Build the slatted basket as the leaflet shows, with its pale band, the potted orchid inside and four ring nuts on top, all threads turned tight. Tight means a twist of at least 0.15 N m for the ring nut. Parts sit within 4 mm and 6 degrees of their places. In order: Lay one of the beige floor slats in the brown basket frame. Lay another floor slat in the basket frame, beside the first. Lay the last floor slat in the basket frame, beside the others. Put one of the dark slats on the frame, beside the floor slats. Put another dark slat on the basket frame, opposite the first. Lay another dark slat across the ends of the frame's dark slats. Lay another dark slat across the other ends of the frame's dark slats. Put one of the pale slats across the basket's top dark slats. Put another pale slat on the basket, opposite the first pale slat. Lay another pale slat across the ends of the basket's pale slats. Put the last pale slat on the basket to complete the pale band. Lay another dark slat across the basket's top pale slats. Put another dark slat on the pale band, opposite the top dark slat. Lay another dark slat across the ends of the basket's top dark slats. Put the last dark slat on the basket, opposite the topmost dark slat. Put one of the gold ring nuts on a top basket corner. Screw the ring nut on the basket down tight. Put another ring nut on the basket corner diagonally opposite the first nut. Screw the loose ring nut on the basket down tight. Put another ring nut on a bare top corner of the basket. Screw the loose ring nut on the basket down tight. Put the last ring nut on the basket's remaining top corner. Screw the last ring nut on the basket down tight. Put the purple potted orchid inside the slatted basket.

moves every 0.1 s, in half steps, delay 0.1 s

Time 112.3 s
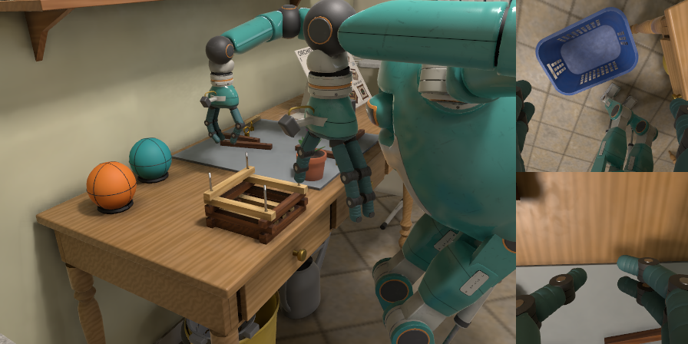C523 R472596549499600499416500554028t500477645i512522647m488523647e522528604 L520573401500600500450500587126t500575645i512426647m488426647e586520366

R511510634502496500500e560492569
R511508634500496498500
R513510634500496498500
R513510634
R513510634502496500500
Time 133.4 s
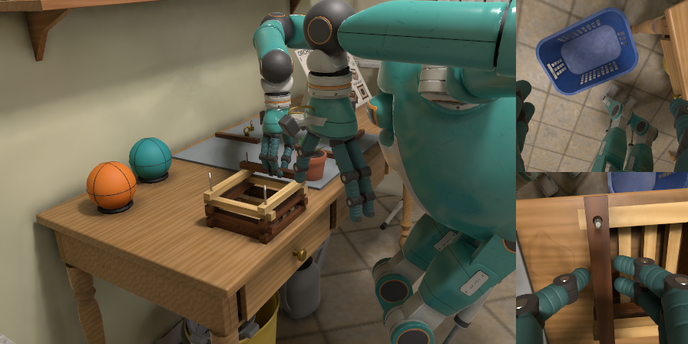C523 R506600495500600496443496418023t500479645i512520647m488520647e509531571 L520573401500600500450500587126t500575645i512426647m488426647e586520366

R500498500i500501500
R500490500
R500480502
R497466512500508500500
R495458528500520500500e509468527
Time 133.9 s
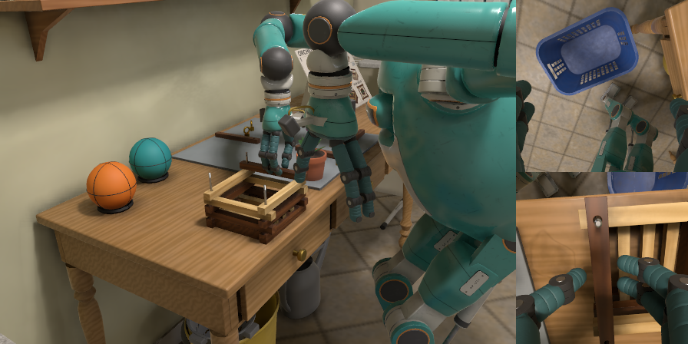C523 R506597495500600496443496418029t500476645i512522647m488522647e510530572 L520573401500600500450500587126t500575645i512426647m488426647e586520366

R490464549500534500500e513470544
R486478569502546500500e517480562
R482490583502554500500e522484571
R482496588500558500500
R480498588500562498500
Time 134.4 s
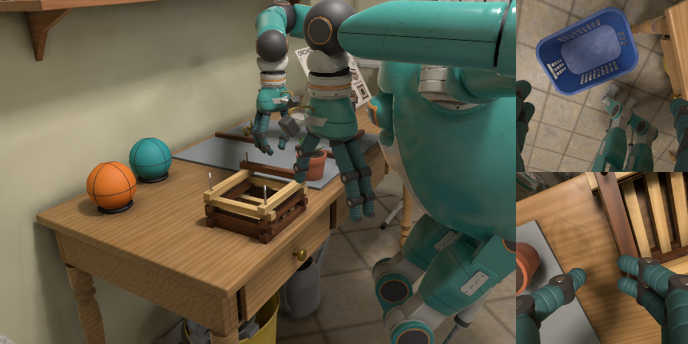C523 R503590510498600497419497442029t500476645i512522647m488522647e514524585 L520573401500600500450500587126t500575645i512426647m488426647e586520366

R478502590502562498500
R476506588502560498500
R476508588502560500500
R474510588502560500500e540494559
R474510588500560500500
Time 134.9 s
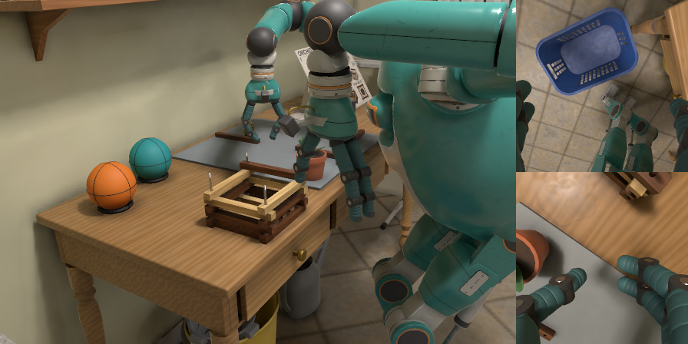C523 R497591534498600498400497496029t500476645i512522647m488522647e523523605 L520573401500600500450500587126t500575645i512426647m488426647e586520366

R472510587500560500500
R474512588502560498500
R472512587502560498500
R472512587502560500500
R474512588502560500500
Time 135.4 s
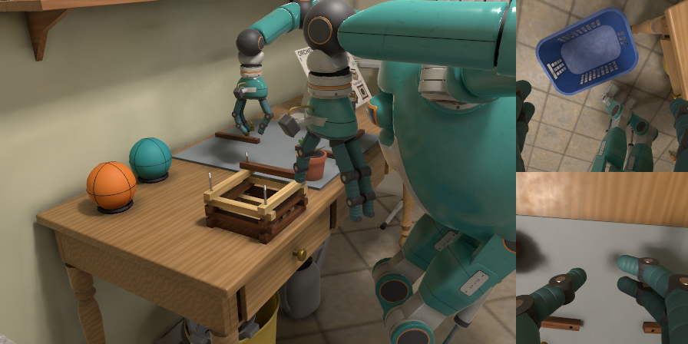C523 R490594557498600500414499550029t500476645i512522647m488522647e534524618 L520573401500600500450500587126t500575645i512426647m488426647e586520366

R474512588500560500500e531500528
R472514587500560500500e528498519
R472512587500560500500
R472512587500560500500
R472512587502560500500
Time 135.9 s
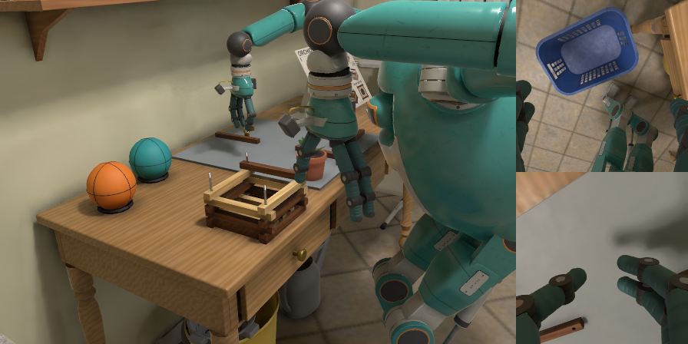C523 R482597581499600500454499589029t500476645i512522647m488522647e542525625 L520573401500600500450500587126t500575645i512426647m488426647e586520366

R474514588502562500500
R474512588502560500500
R472512587500560500500
R472514585500560500500
R474514582502556500500e496508498
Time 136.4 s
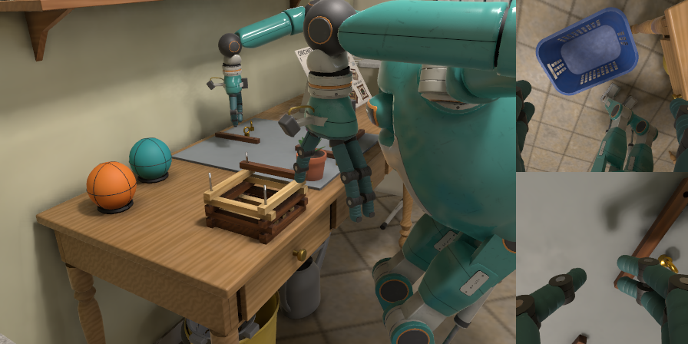C523 R475600605500600500510500599029t500476645i512522647m488522647e544527627 L520573401500600500450500587126t500575645i512426647m488426647e586520366

R477516574502552502500e491506495
R481516562502544502500
R484518551502534500500
R490516531500520500500
R494514515500510502500
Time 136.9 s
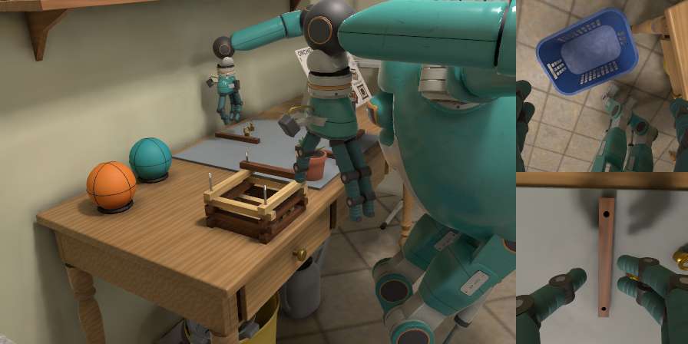C523 R469605624500600500552500585029t500476645i512522647m488522647e542531626 L520573401500600500450500587126t500575645i512426647m488426647e586520366

R497510508502504502500
R500504502
hold
R500500500500500500500
R500502500
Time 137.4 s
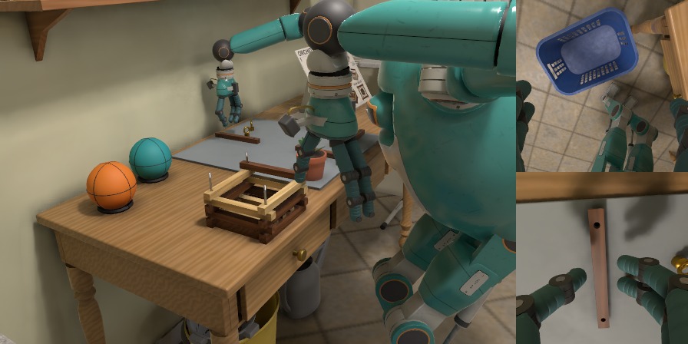C523 R468607626500600500556500583029t500476645i512522647m488522647e541532626 L520573401500600500450500587126t500575645i512426647m488426647e586520366

R496514498
R493526495
R493536495
R496540498
R500536500
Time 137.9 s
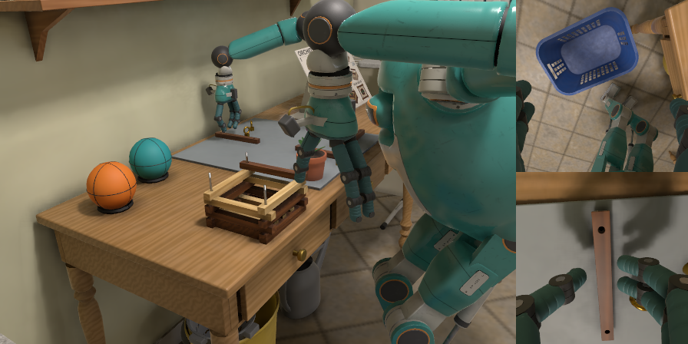C523 R467613625500600500557500582029t500476645i512522647m488522647e539535625 L520573401500600500450500587126t500575645i512426647m488426647e586520366

R500526500t500504500i500495500m500496500
R502516500t500505500i500494500m500495500
R500508500i500494500m500495500
Rt500505500i500494500m500495500
Rt500505500i500494500m500495500
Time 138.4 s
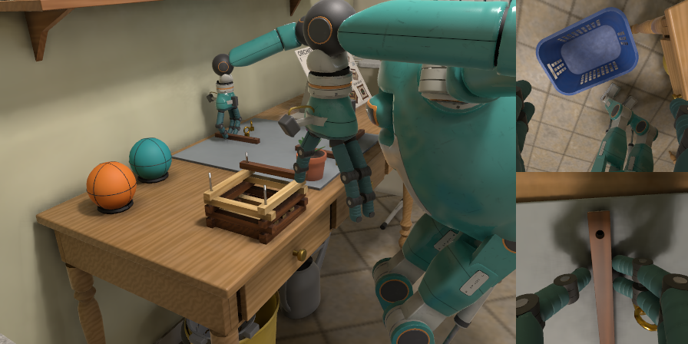C523 R467618625500600500557500582019t500481645i512517647m488517647e539538624 L520573401500600500450500587126t500575645i512426647m488426647e586520366

Rt500505500i500494500m500495500
Rt500503499i500496499m500497499
Rt500512495i500490495m500491496
R500492500t500520490i500483492m500484493
R500480498500498500500t500523488i500482491m500483492
R501460490500494500500t500523489i500482492m500482493
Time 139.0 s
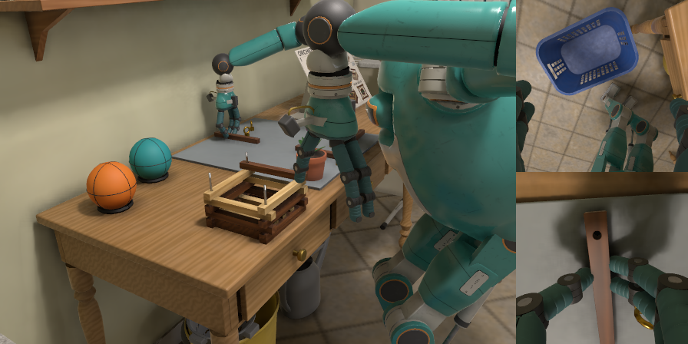C523 R467617625500600500557500582012t500484645i512513647m488514646e539538624 L520573401500600500450500587126t500575645i512426647m488426647e586520366

R503446476500488500500
R506448448500472498500e508466501
R509456421500454498500m500482492e500466496
R509464400498444498500
R512468393498440498500
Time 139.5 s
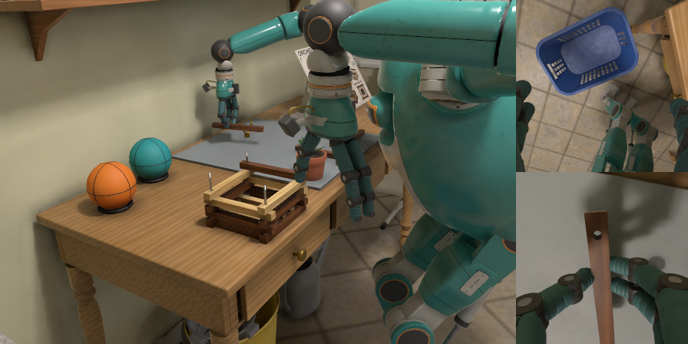C523 R469605612500600501533500594012t500485645i512513647m488514647e540530625 L520573401500600500450500587126t500575645i512426647m488426647e586520366

R513472391498440500500
R513474391498440500500
R513474391498440498500e475486475
R513474391500438498500e469484468
R513474391500438500500e468490466
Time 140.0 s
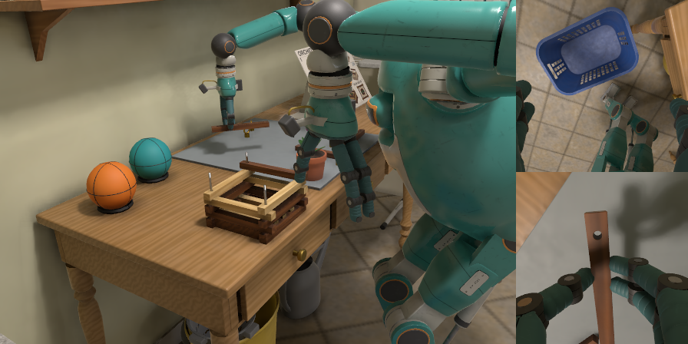C523 R472598585500600500482500598012t500485645i512513647m488514647e536527621 L520573401500600500450500587126t500575645i512426647m488426647e586520366

R512474393498440500500e466490462
R512474393498440498500
R511474390498440498500
R513478391498440498500
R513474391498440500500
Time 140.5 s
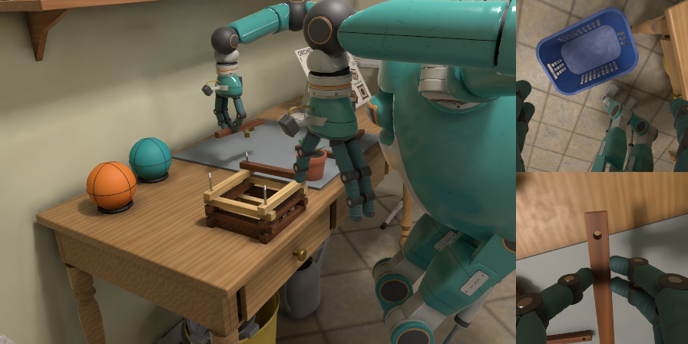C523 R476590553500600500427500568012t500485645i512513647m488514647e526524609 L520573401500600500450500587126t500575645i512426647m488426647e586519366

R514476393500440500500e463486433
R514478393500438500500
R514482393500438500500
R517484391498440500500
R516486393498440500500
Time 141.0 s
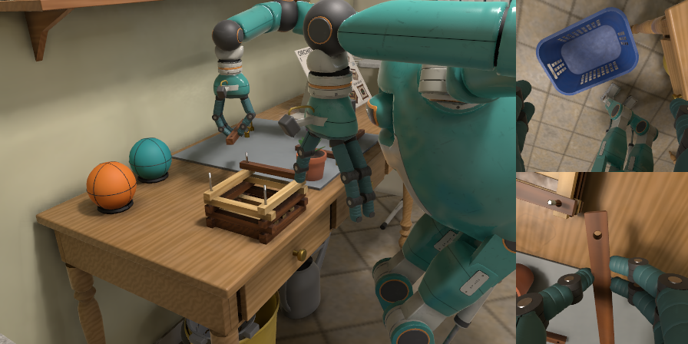C523 R480585523500600500402500517012t500485645i512513647m488514647e516522591 L520573401500600500450500587126t500575645i512426647m488426647e586520366

R518488393500440500500e478498413
R520492394500440500500e482498409
R522496394500438500500e488498408
R522500394500438500500
R522500396498440500500
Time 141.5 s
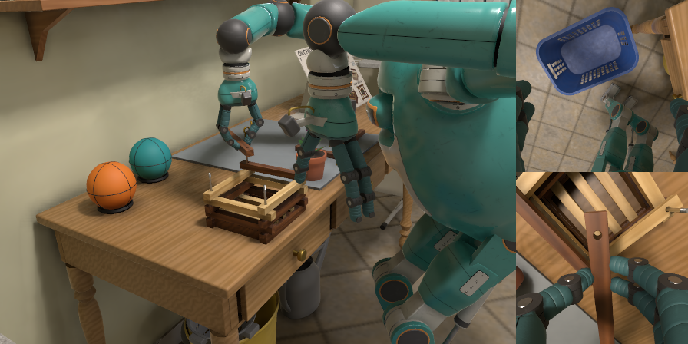C523 R485582495500600501408500461012t500485645i512513647m488514647e510522567 L520573401500600500450500587126t500575645i512426647m488426647e586520366

R523506402498444500500
R520506410500448502500
R517510425500456502500
R515512441500464500500
R508514463498478500500
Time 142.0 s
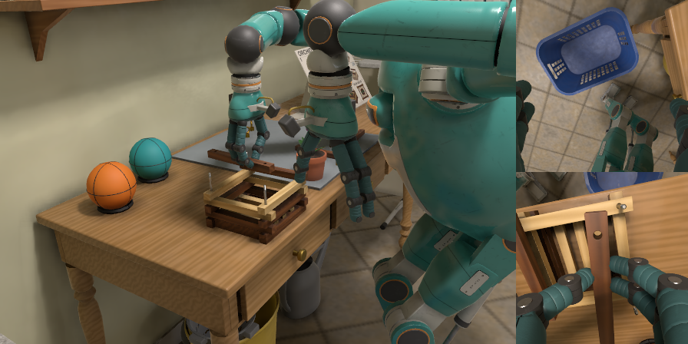C523 R490584471500600500436500423012t500485645i512513647m488514647e511526544 L520573401500600500450500587126t500575645i512426647m488426647e586520366

R504514480498488502500
R501510492
R502504498500498500500
hold
R500500500
hold
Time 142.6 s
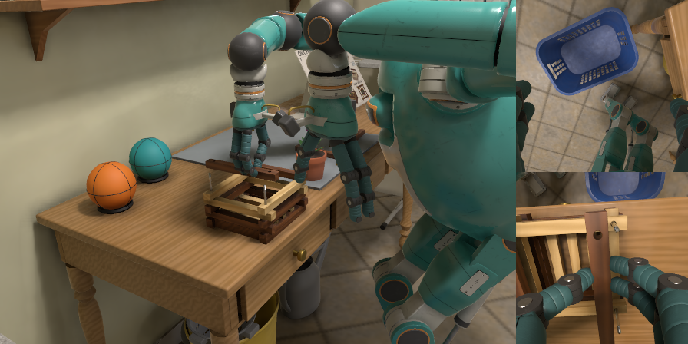C523 R491587467500600500443500418012t500485645i512513647m488514647e512528538 L520573401500600500450500587126t500575645i512426647m488426647e586520366

hold
R498500496
R495500493500500502500
R493500491498500504500
R493500491
R493500491498502502500
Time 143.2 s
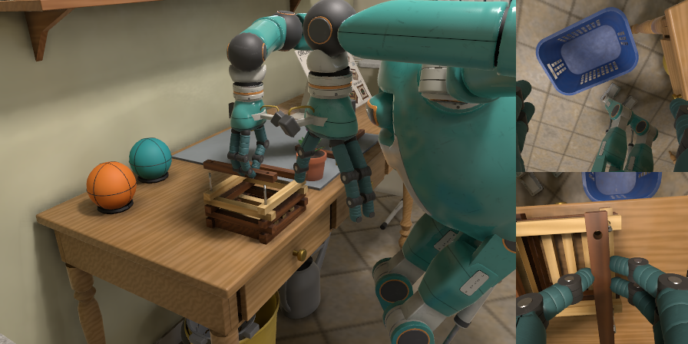C523 R490587465499600499443498418012t500485645i512513647m488514647e513528537 L520573401500600500450500587126t500575645i512426647m488426647e586520366

R493500491
R495502491500500502500
R497504494
R498508498500500502500e500496496
R498510500
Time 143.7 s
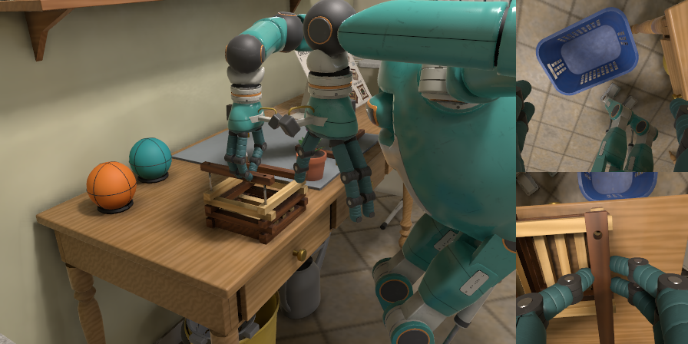C523 R489587463497600498443497418012t500485645i512513647m488514647e513529535 L520573401500600500450500587126t500575645i512426647m488426647e586520366

R500510500
R500510500
R500512500
R500512500
R500512500
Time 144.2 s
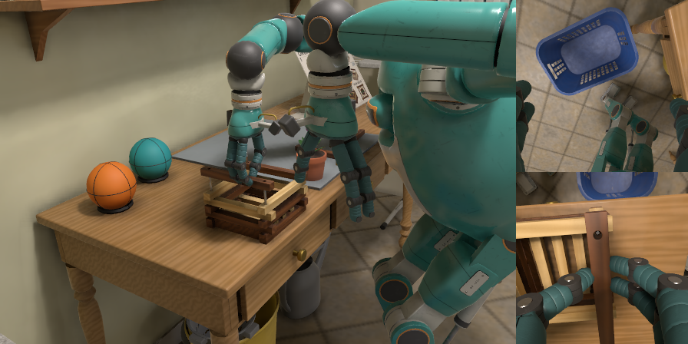C523 R489590463497600498443497418012t500485645i512513647m488514647e513529535 L520573401500600500450500587126t500575645i512426647m488426647e586520366

R500512500
hold
hold
hold
R502504500
R500510500
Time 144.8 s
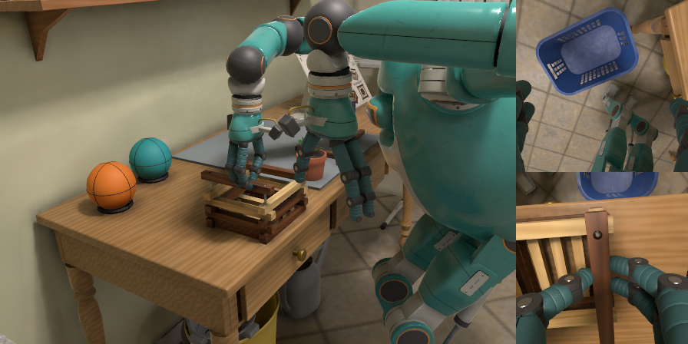C523 R489592463497600498443497418012t500485645i512513647m488514647e513531535 L520573401500600500450500587126t500575645i512426647m488426647e586520366

R500520500
R500526500
R500526500
R500520500t500517493i500486495m500486494
R500512500t500506498i500495498m500495498
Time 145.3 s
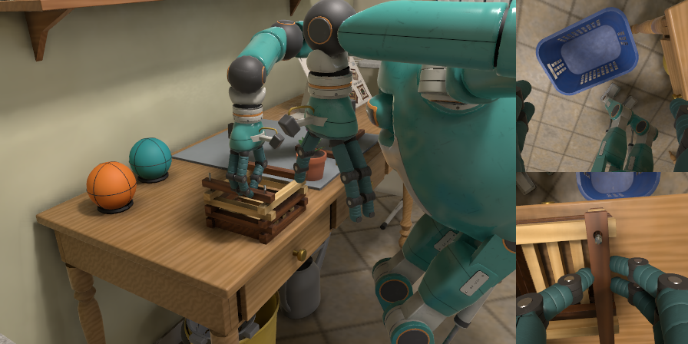C523 R489598463497600498443497418012t500485645i512513647m488514647e513534535 L520573401500600500450500587126t500575645i512426647m488426647e586520366

R500508500t500499500i500501500m500501500
Rt500498500i500502500m500502500
Rt500497500i500503500m500503500
Rt500496500i500504500m500504500
Rt500494500i500507500m500506500
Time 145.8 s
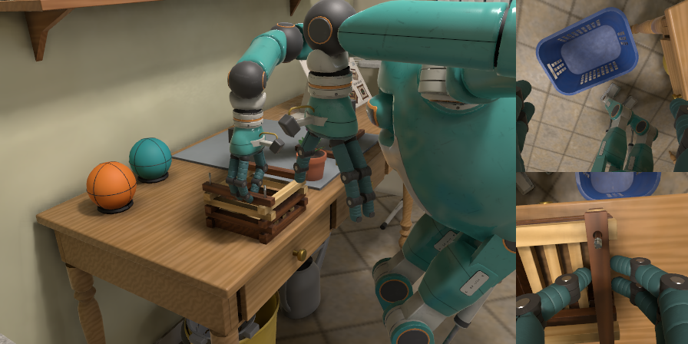C523 R489599463497600498443497418017t500481645i512516647m488516647e513535535 L520573401500600500450500587126t500575645i512426647m488426647e586520366

Rt500496500
hold
R500498500
R500488500
R502478504
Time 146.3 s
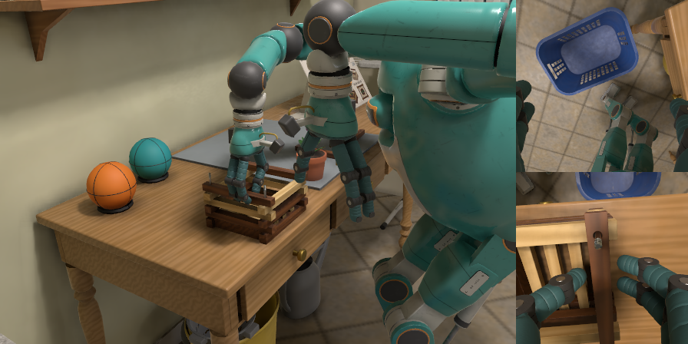C523 R489599463497600498443497418029t500476645i512523647m488522647e513535535 L520573401500600500450500587126t500575645i512426647m488426647e586520366

R504464517
R510458535498498500500e489468541
R520466567500498498500e485470577
R529482596500498498500e484476605
R533492615500496498500
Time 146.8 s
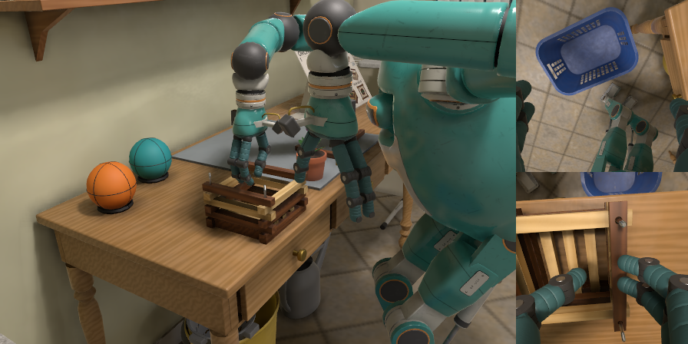C523 R491591471497600498443496418029t500476645i512523647m488522647e511529545 L520573401500600500450500587126t500575645i512426647m488426647e586520366

R536496625
R535500629502498496500
R533504631502498496500e520494625
R529508630e532494626
R525512632e542500624
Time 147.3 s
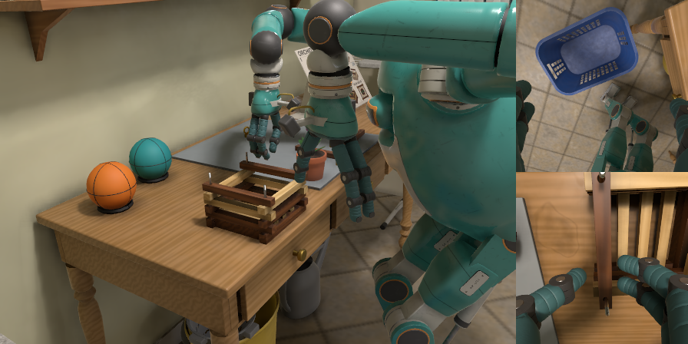C523 R500590504497600498446497416029t500476645i512523647m488522647e512526579 L520573401500600500450500587126t500575645i512426647m488426647e586520366

R523516632502500496500e552506623
R521520629502502496500e561508614
R519522629e574502609
R517524629502504498500
R519528629502506496500
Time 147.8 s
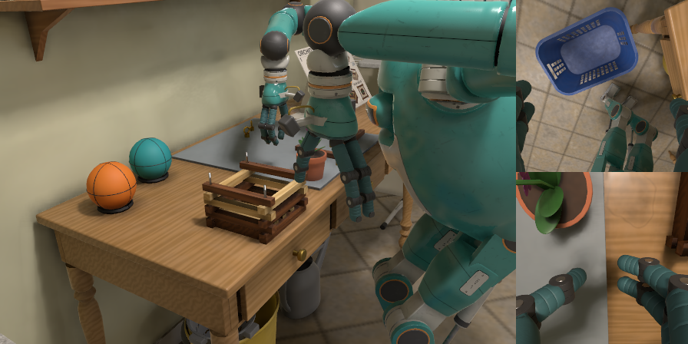C523 R506594539498600498445498417029t500476645i512523647m488522647e527527611 L520573401500600500450500587126t500575645i512426647m488426647e586520366

R517528629500506498500
R517526629500506498500
R520526627502506498500
R518526619502506500500
R518524609502506500500
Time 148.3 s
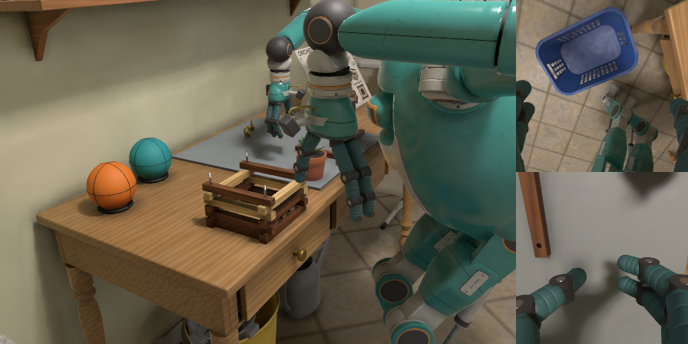C523 R511602574500600499440499420029t500476645i512523647m488522647e555527633 L520573401500600500450500587126t500575645i512426647m488426647e586520366

R514520590
R510516570502502498500
R507510547
R503506529500502500500
hold
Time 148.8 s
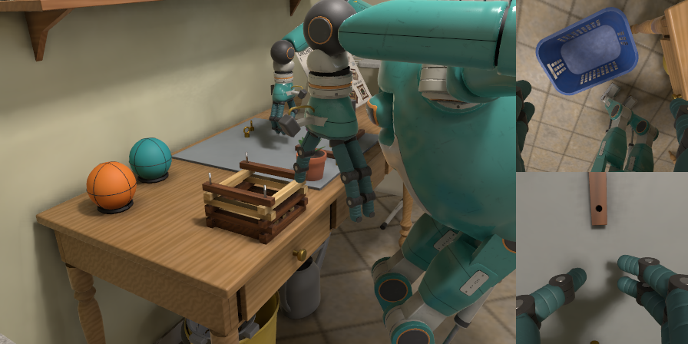C523 R515607596500600500438500422029t500476645i512523647m488522647e571524638 L520573401500600500450500587126t500575645i512426647m488426647e586520366

R502500502
hold
hold
B499501500
B494505500
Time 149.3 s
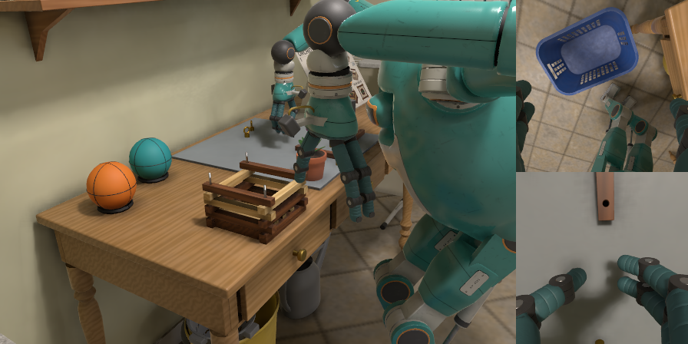C523 R515607598500600500437500422029t500476645i512523647m488522647e573524639 L520573401500600500450500587126t500575645i512426647m488426647e586520366

B485512500
B475520499
R504496496 B467526499
B462530499
B460531499
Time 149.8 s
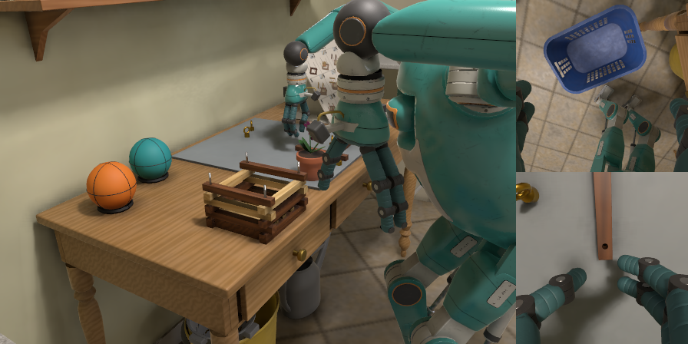C523 R526607588500600500437500422029t500476645i512523647m488522647e582524630 L530573391500600500450500587126t500575645i512426647m488426647e594519358

B461530499
B466527500
B473522500
B482515499
B492506499
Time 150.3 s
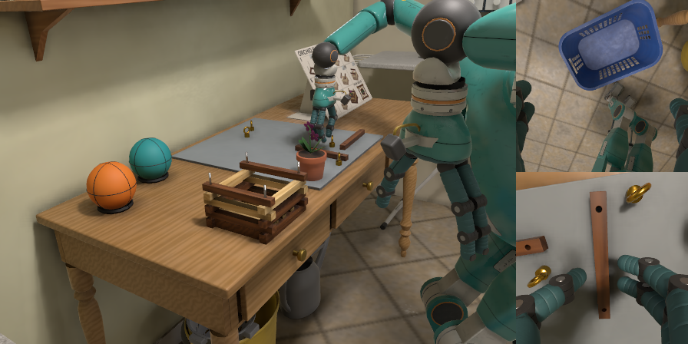C523 R544607572500600500437500422029t500476645i512523647m488522647e600524614 L548573375500600500451499587126t500575645i512426647m488426647e612520341

hold
hold
hold
hold
hold
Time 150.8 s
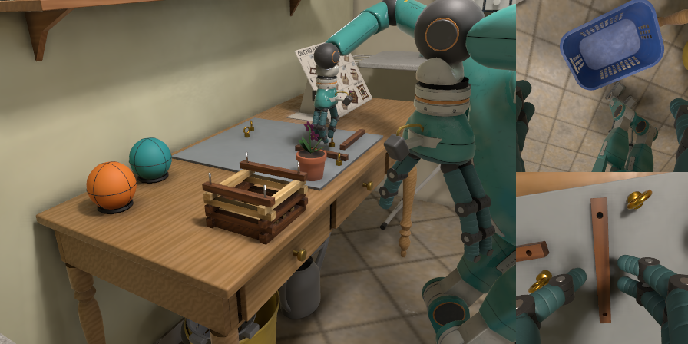C523 R544607572500600500437500422029t500476645i512523647m488522647e602524612 L548573375500600500451500587126t500575645i512426647m488426647e614520339

hold
hold
R500514502
R502528502
R502538502500502500500
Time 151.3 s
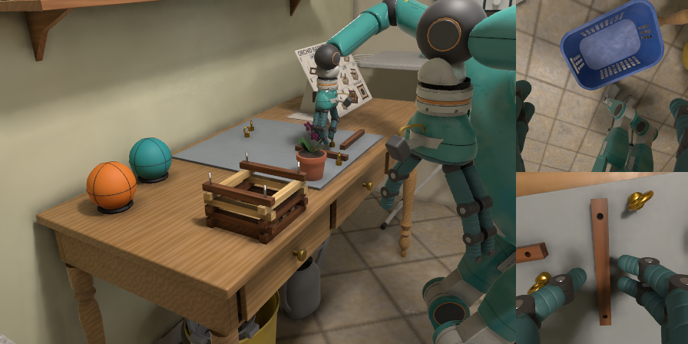C523 R545609572500600500437500422029t500476645i512523647m488522647e602524612 L548573375500600500451500587126t500575645i512426647m488426647e614520339

R500542502
R500538500
R500528500t500504500i500495500m500495500
R500516500t500505500i500494500m500494500
R500508500t500505500i500494500
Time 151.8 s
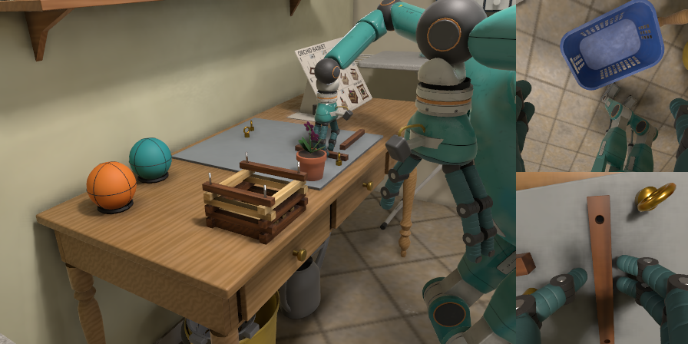C523 R544618572500600500436500423025t500478645i512521647m488520647e599528612 L548573375500600500451500587126t500575645i512426647m488426647e614520339

Rt500505500i500494500m500494500
Rt500505500i500494500m500494500
Rt500505500i500494500m500494500
Rt500505498i500496498m500496498
R502500500t500513494i500489495m500490495
R502492500t500522489i500483492m500484492
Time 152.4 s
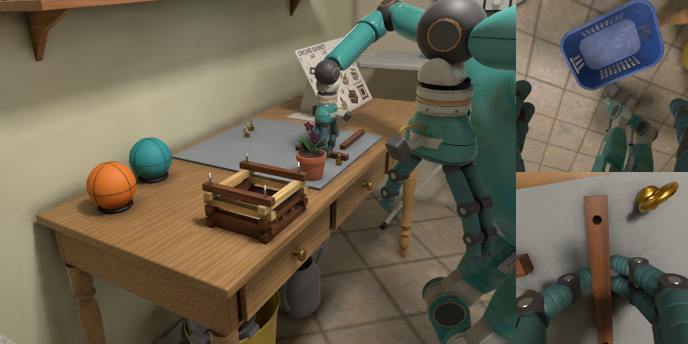C523 R544619572500600500436500423014t500483646i512514647m488514647e599528612 L548573375500600500451500587126t500575645i512426647m488426647e614520339

R500478500t500523488i500482492m500482492
R496456496500496500500i500482492m500482492
R495436491500492500500t500522489
R493416475500484500500
R489402458500472500500
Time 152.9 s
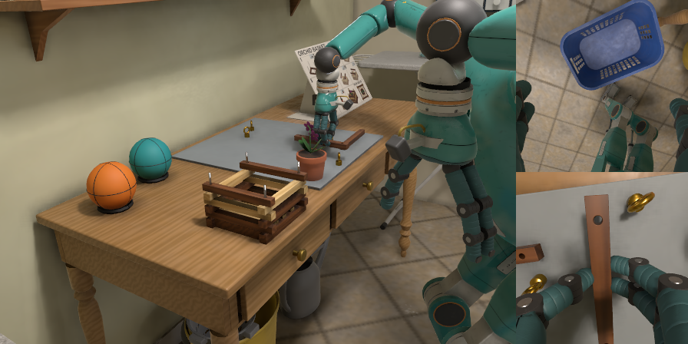C523 R544608570500600500440500420012t500485645i512514647m488514646e601525612 L548573375500600500451500587126t500575645i512426647m488426647e614520339

R484394444500462500500
R482392431500456498500
R477398419500450498500e433486474
R471412406500446500500e416480462
R466438393500444500500
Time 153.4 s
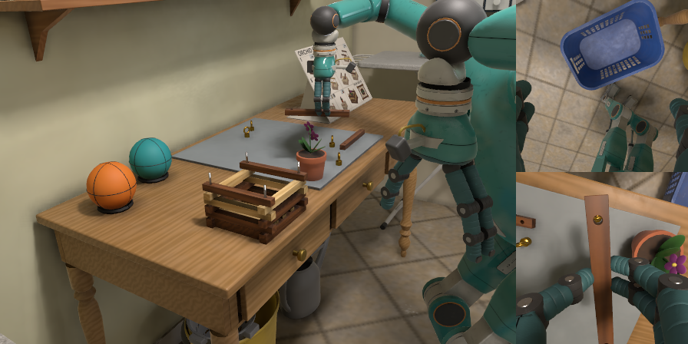C523 R540580552500600500476500403012t500485645i512514647m488514646e592521608 L548573375500600500451500587126t500575645i512426647m488426647e614520339

R463462381500442500500
R460488375500442498500
R456504374500444500500
R458516374498446500500e404512404
R458520374498446500500e415512398
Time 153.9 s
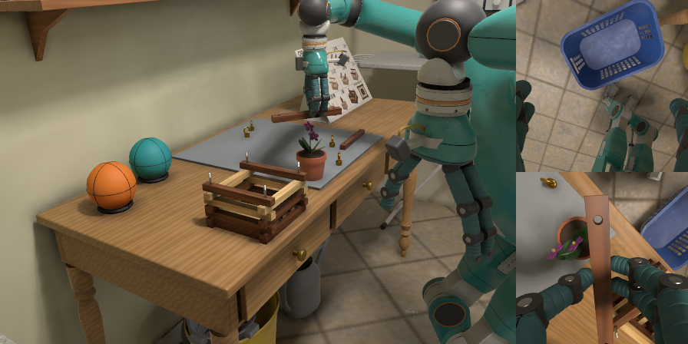C523 R529574520500600500529500404012t500485645i512514647m488514646e563521590 L548573375500600500451500587126t500575645i512426647m488426647e614519339

R458524374500446502500e424518391
R458528376500448502500e436524390
R461526385498450502500e450522392
R464530393498452502500e463518399
R470530414500462502500e475518417
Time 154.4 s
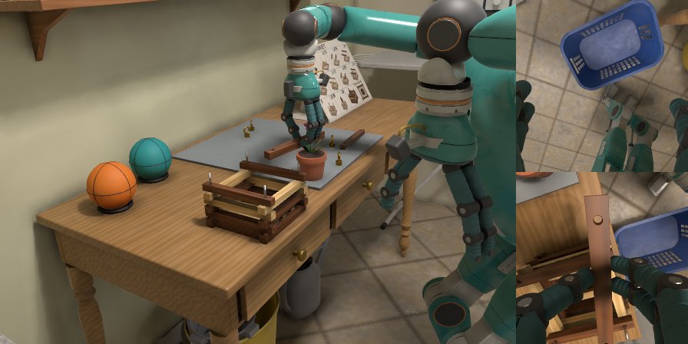C523 R518580487501600500570500429012t500485645i512514647m488514646e543526560 L548573375500600500451500587126t500575645i512426647m488426647e614519339

R475526435500472502500
R484524462500482502500
R492520481498492502500
hold
R498504500
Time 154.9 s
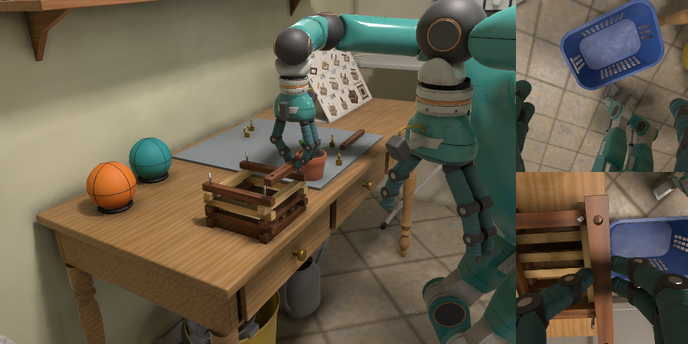C523 R513586474500600500583500444012t500485645i512514647m488514646e539530544 L548573375500600500451500587126t500575645i512426647m488426647e614520339

hold
R500500500
hold
R496500504500498500500
R491500507
R491500507498500498500
R491500507
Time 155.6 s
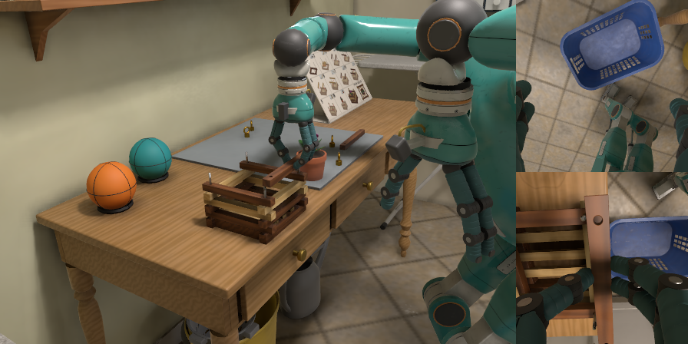C523 R512587475500600500583500444012t500485645i512514647m488514646e539531545 L548573375500600500451500587126t500575645i512426647m488426647e614520339

R489502507
R491502505
R493502505
R494504503500500498500
R496506502
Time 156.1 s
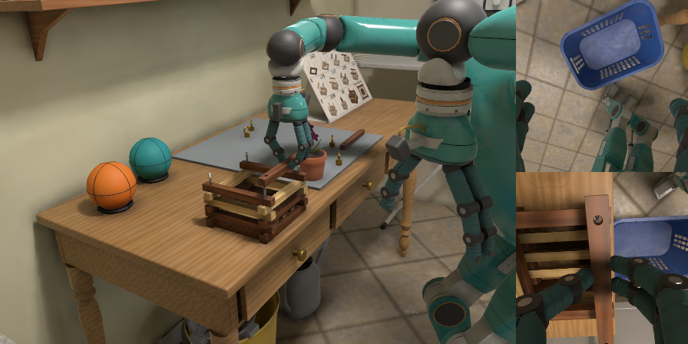C523 R510587477501600499583499444012t500485645i512514647m488514646e539532546 L548573375500600500451500587126t500575645i512426647m488426647e614520339

R500510500
R500512500
R500512500
R500510500
R500510500
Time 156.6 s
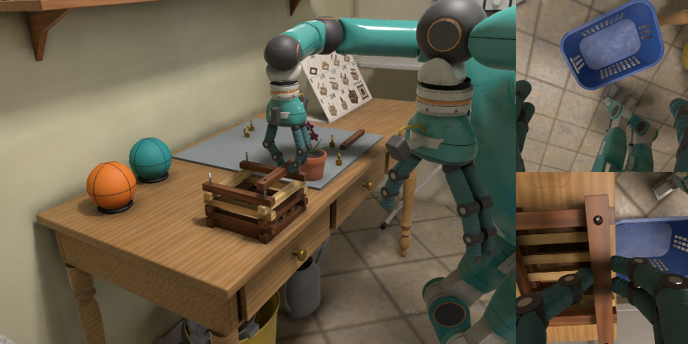C523 R510590477502600499583498444012t500485645i512514647m488514646e539533546 L548573375500600500451500587126t500575645i512426647m488426647e614520339

R500512500
R500512500
hold
hold
hold
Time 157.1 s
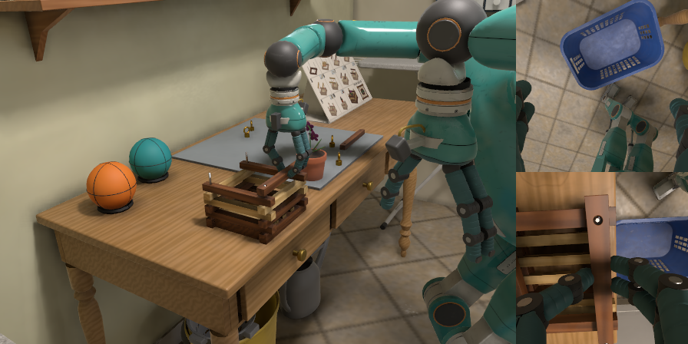C523 R509592477502600499583498444012t500485645i512514647m488514646e539535546 L548573375500600500451500587126t500575645i512426647m488426647e614520339

R500504500
R500508500
R500512500
R500512500t500516493i500485494m500486495
R500510500498500500500t500506498i500495498m500495498
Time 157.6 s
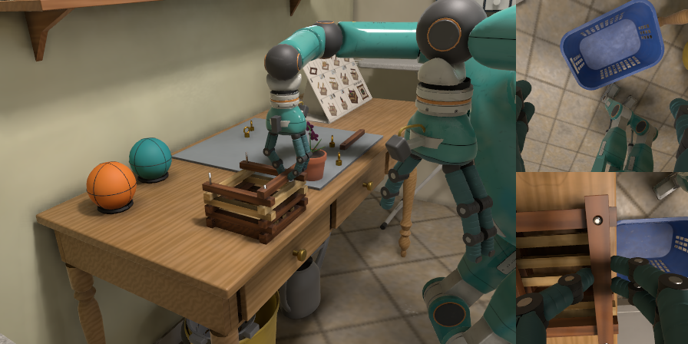C523 R509594477502600499583498444012t500485645i512514647m488514646e539536546 L548573375500600500451500587126t500575645i512426647m488426647e614520339

R500506500t500499500i500501500m500501500
Rt500498500i500502500m500502500
R500502500t500497500i500503500m500503500
Rt500496500i500504500m500504500
Rt500494500i500507500m500506500
